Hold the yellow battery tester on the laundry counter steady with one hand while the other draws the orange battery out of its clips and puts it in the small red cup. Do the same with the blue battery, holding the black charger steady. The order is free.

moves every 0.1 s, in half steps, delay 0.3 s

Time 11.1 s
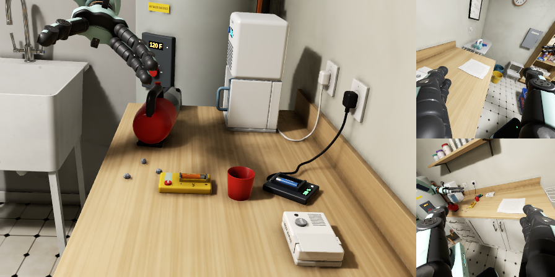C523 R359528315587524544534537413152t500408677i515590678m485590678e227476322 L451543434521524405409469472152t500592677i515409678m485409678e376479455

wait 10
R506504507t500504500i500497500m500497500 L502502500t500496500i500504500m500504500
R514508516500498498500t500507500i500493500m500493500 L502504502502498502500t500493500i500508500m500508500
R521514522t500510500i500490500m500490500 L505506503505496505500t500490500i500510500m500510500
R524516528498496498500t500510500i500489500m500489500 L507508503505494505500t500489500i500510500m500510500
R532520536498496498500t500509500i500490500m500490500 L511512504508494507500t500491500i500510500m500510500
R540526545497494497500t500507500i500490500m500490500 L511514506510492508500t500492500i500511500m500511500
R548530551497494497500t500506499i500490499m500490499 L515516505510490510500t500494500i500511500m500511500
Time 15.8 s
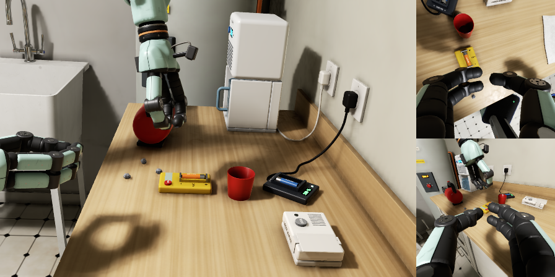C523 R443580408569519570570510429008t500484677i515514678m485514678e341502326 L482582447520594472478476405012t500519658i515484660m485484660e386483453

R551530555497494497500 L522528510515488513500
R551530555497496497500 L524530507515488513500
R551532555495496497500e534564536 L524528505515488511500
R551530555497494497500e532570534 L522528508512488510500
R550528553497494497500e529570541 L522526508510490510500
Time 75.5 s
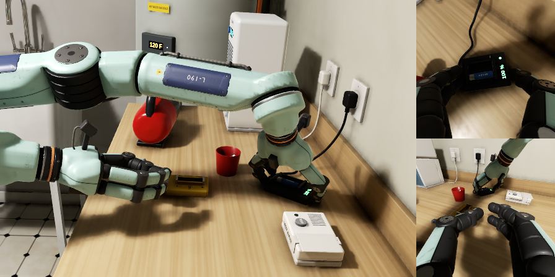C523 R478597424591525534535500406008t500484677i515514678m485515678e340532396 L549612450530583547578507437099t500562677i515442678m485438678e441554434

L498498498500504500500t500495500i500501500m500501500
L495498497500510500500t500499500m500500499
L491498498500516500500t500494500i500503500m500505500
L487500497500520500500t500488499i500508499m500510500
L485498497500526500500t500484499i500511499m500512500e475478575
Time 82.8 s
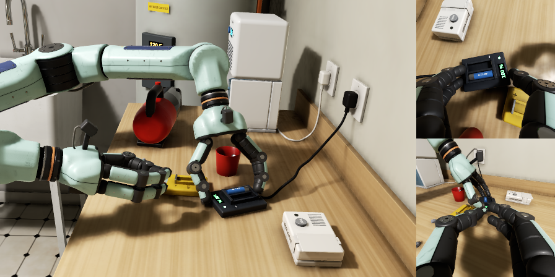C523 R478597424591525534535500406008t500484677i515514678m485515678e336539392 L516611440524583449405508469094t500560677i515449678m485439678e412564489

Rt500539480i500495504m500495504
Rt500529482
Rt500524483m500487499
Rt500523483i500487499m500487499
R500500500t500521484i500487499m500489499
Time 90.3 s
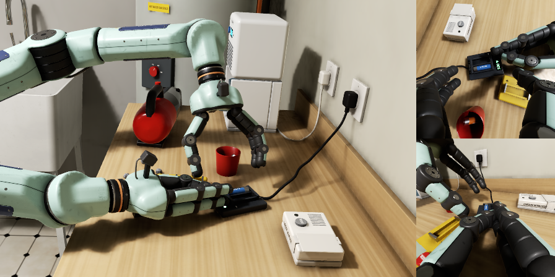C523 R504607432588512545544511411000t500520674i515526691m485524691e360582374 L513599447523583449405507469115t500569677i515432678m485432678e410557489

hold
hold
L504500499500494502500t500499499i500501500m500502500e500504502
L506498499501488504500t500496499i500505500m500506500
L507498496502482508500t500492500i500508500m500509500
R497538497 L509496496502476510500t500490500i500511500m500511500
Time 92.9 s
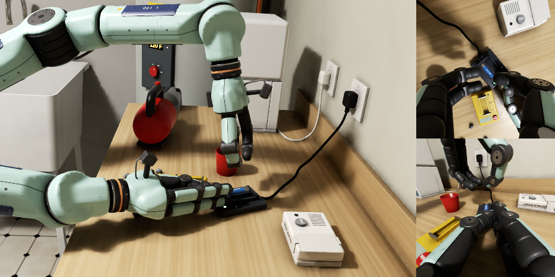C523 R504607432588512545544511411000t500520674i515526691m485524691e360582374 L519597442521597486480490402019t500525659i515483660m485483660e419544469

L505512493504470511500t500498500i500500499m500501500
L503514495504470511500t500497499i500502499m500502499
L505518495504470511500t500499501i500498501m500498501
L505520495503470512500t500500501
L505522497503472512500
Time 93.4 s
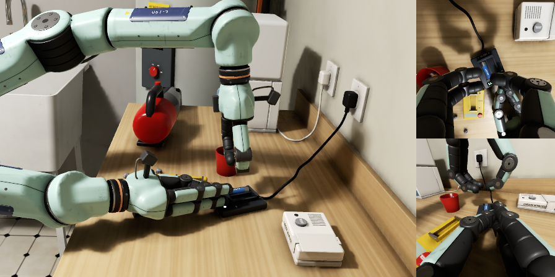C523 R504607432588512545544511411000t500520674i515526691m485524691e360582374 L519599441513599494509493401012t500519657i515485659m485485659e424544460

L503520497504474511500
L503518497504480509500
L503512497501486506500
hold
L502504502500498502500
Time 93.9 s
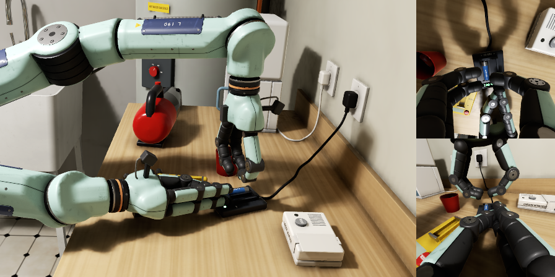C523 R504607432588512545544511411000t500520674i515526691m485524691e360582374 L519603440503600499536498407013t500519659i515483660m485483660e430549450

hold
L502504500
hold
hold
R497540495 L502514500
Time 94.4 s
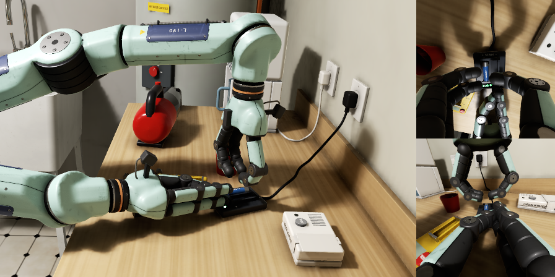C523 R504607432588512545544511411000t500520674i515526691m485524691e360582374 L519604440500600500542500409013t500519659i515483660m485483660e432551447

R497542495 L502526502
R497544495 L501532504
R497546495m500495500 L499530506e496510528
Rm500494499 L498522511
Rm500493499 L497514515
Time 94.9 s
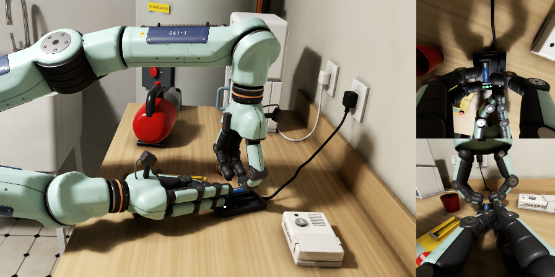C523 R504607432588512545544511411000t500520674i515526691m485524691e360582374 L519607440500600500542500409013t500519659i515483660m485483660e432551448

Rm500491499 L498508511
hold
R497546497m500488498
Rm500487497 L503508503t500497499
R497546497m500485497 L501508506
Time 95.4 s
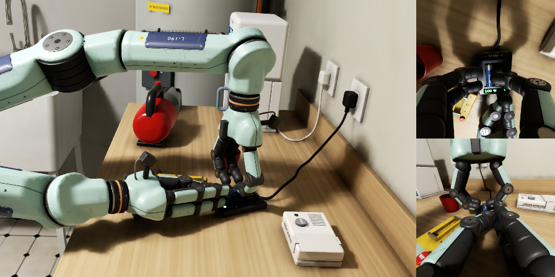C523 R504607432589512545544511411000t500520673i515526692m485524691e360582374 L518611441500600500542500409015t500520659i515483660m485483660e431552453

R496546499m500484497 Lt500496499
Rm500484497 L501510512t500496500
Rm500482496 L499514515t500496500
Rm500481496 L499514515t500496500
Rm500479496 L501514512502498502500
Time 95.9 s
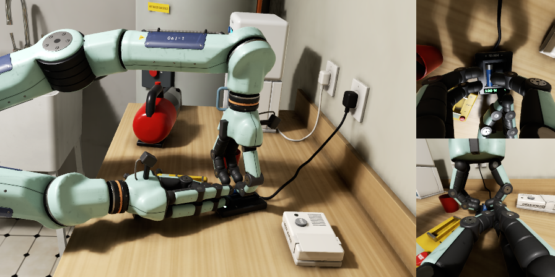C523 R504607432589512545543510411000t500521673i515526692m485523691e360582374 L518611442500600499542499409014t500520658i515483660m485483660e431552454

Rm500478496 Lt500499502
R496546499m500473494
Rm500471493
Rm500486497 Lt500500502
Rm500492499 L505510503t500501503
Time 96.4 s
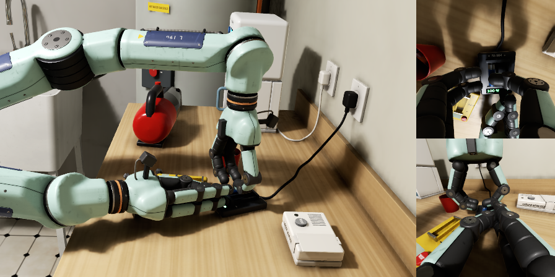C523 R504607432589512545544510411000t500520673i515526692m485523691e360582374 L517611443500600500542500409011t500516657i515483660m485483660e430551455

Rm500493499 L507504496500498502500t500502503
Rm500491499 L510502490
Rm500488498 L511504485500498500500t500503502
Rm500487498 L509510486t500503502
Rm500486497 L507516492t500502500
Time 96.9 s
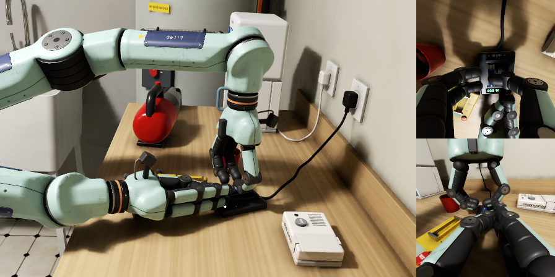C523 R504607432589512545544510411000t500520673i515526692m485524691e360582374 L517610443500600500543500410010t500516658i515483660m485483660e430552454

Rm500485497 L503514497
Rm500483497 Lt500500499
Rm500484497 L503508503
Rm500482496 Lt500501500
Rm500479495 L502506502
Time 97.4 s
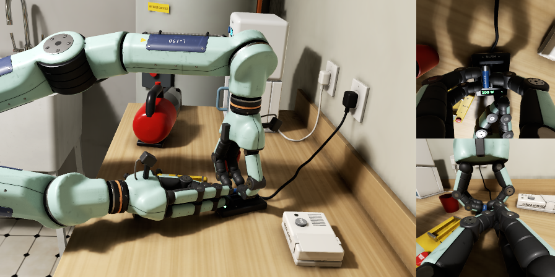C523 R504607432589512545544510411000t500521673i515526692m485523691e360582374 L519612440500600500544500410012t500518659i515483660m485483660e431553452

Rm500477495 Lt500497500i500503500m500503500
Rm500478495 Lt500495500i500504500m500504500
Rm500479495
Rm500480496 Lt500496501i500504501m500500501
Rm500492499 Lt500498498i500503499m500503499
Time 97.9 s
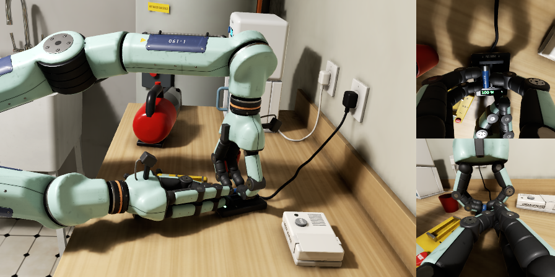C523 R504607432589512544543510410000t500521673i515526692m485522691e360582374 L519612440500600500544500410012t500518658i515484660m485484660e431553452

Rm500495500 Lt500490493i500509495m500509495
Rm500496499 Lt500482487i500515490m500516491
Rm500493499 Lt500480485i500517489m500517489
Rm500491499 Lt500479485i500518489m500518490
Rm500494499
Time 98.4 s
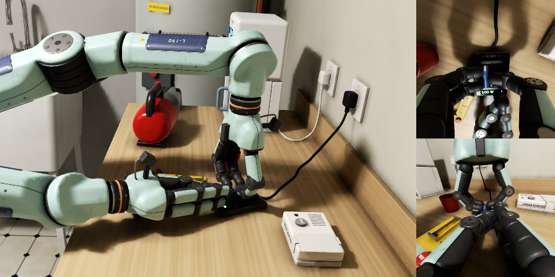C523 R504607432589512545544511411000t500521673i515526692m485524691e360582374 L519612440501600500544500410007t500515659i515486660m485486660e431552452

Rm500492499
Rm500491499
Rm500489498
Rm500487498
Rm500486497
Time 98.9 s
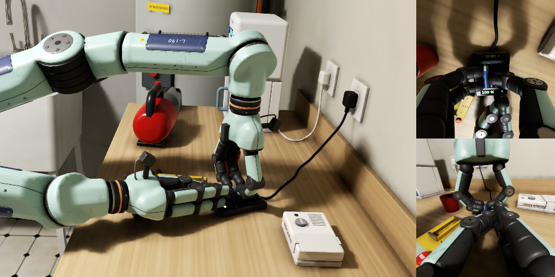C523 R504607432589512545544510411000t500521673i515526692m485524691e360582374 L519612440501600500543499410007t500515659i515486660m485486660e431552452

Rm500485497 L505504503
Rm500483497 L504502501
Rm500483497 L504500501
Rm500481496 L502498502
Rm500479495 L502496502
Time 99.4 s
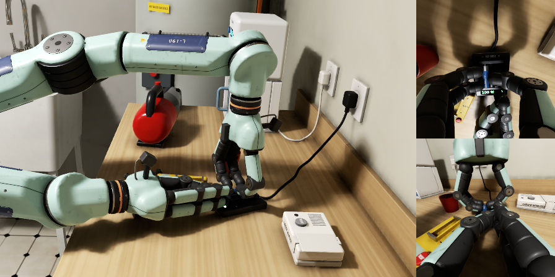C523 R504607432589512544543510411000t500521673i515526692m485523691e360582374 L519612440500600500543500410006t500515659i515486660m485486660e431553452

Rt500523480m500477495
Rm500476495 L504494501
Rm500475495
Rm500474494
Rm500483496
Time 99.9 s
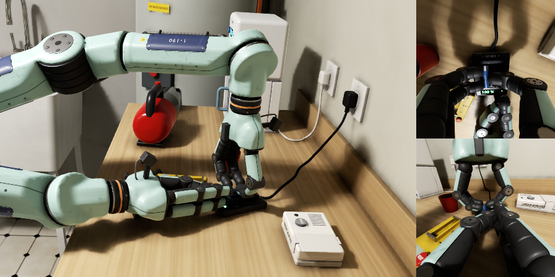C523 R504607432589512544543510410000t500521673i515526692m485522691e360582374 L519612440500600500544500410006t500515659i515486660m485486660e431552452

Rm500494499
Rm500497500
Rm500495499
Rm500492499 L502496500t500478483
Rm500490499 L502494502
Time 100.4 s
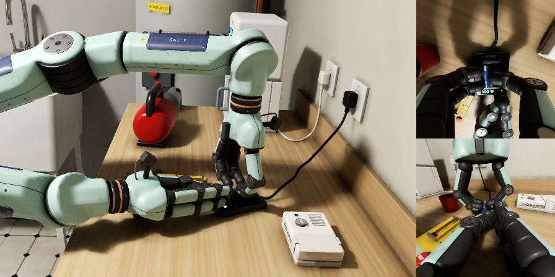C523 R504607432589512544543510410000t500521673i515526692m485523691e360582374 L519611440500600500544500410006t500515660i515487660m485487660e432552451

Rm500489498 L502494502
Rm500488498 L502494500
Rm500486498
Rm500486497 L502494500
Rm500483497 L502494500
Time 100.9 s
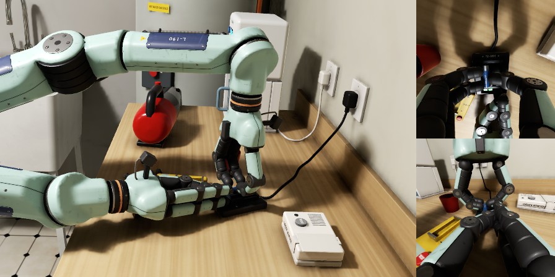C523 R504607432589512545544510411000t500521673i515526692m485523691e360582374 L519610440500600500544500410006t500515660i515487660m485487660e431552451

Rm500482496 L502492500
Rm500481496 L502490500
Rm500479495 L502492502
Rm500478496 L502494502
Rm500476495 L502498502
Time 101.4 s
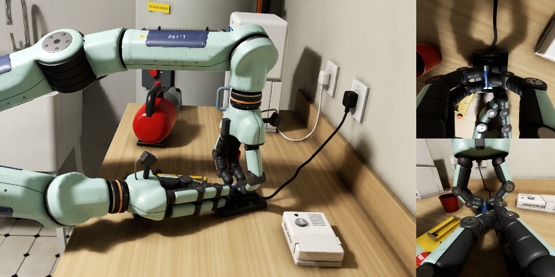C523 R504607432589512544543510410000t500521673i515526692m485523691e360582374 L519609440500600500544500410006t500515660i515487660m485487660e431551451

Rm500475494
Rm500490498 L502504502
Rm500496499
Rm500497500 Lt500477482i500517490m500516491
Rt500525479 L502498502
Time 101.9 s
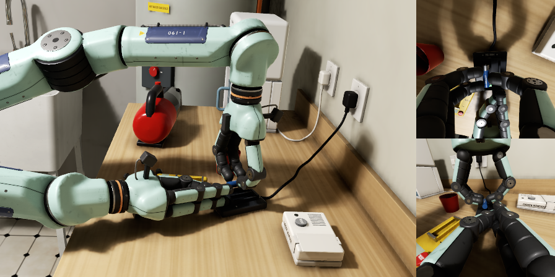C523 R504607432589512545544510411000t500520674i515526691m485522691e360582374 L519607440500600500544500410006t500515660i515487660m485487660e431551450

Rt500524480 L505488503
Rm500494499 L507478515503502495500
Rt500524479m500493499 L504472528507504486500
Rt500523480m500492499 L499472541510504478500e449456578
Rm500490499 L496474546509504474500
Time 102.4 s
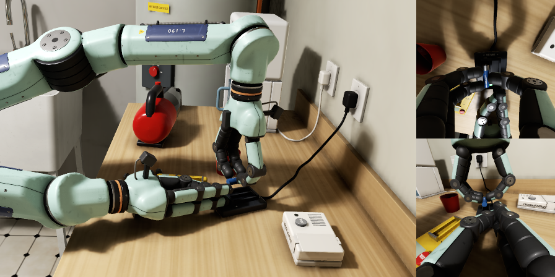C523 R504607432589512545544510411000t500521673i515526692m485524691e360582374 L519605441501600500544500410006t500515660i515487660m485487660e432550449

Rt500524479m500491499 L496478548508506472500e432450576
Rt500523480m500490499 L492478551512506469500e422436564
Rm500488498 L491482555512506469500e414428549
Rt500524480m500487497 L491484555512506469500e415428534
Rt500523480m500486497 L491488555512506469500e418438528
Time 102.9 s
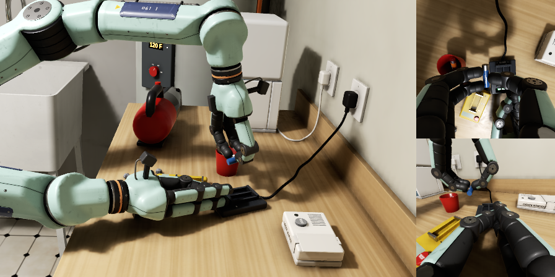C523 R504607432589512545544510411000t500521673i515526692m485523691e360582374 L518597452523597509539499408006t500515660i515487660m485487660e419539465

Rm500484497 L491492553511506467500t500477480
Rm500484497 L493498553511506467500
Rm500482497 L496506546512506469500
Rm500481497 L495514536510506471500
Rm500479496 L497524523509506476500
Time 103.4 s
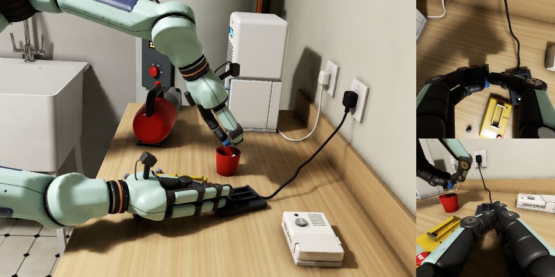C523 R504607432589512544543510411000t500521673i515527692m485523691e360582374 L516593467551584518534499406006t500515660i515487660m485487660e397522475

Rm500485497 L499528515506504482500
Rm500494499 L502528508506502489500
Rm500496500 L503526505504502491500
Rm500497500 L504518501
Rm500496499
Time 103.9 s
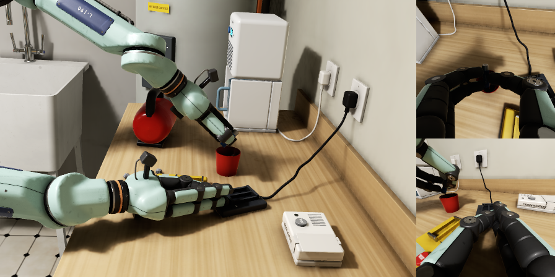C523 R504607432589512545544510411000t500520673i515526692m485523691e360582374 L514597474569569521530500405006t500515660i515487660m485487660e386516476

Rm500494499
Rm500492499 L502502502
hold
Rm500491499
Rm500487498 Lt500482486i500513493m500512494
